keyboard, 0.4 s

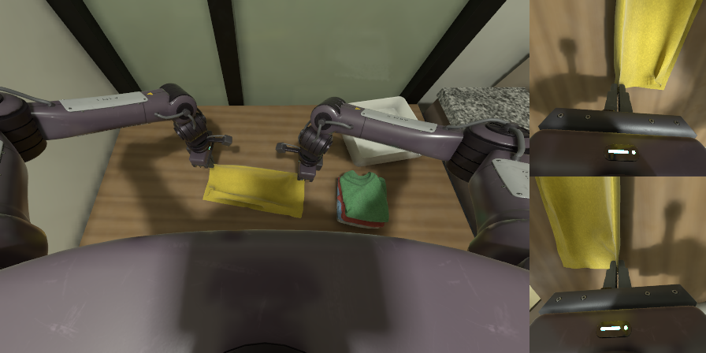R 126 664 323, -4 100 0, 12 1 99, 2. L -190 657 367, 3 100 2, -12 2 -99, 2. Base. Head 0 64. Camera 721, 0 90 43, 100 0 0

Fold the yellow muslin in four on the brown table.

R> r3 x2 L> z3
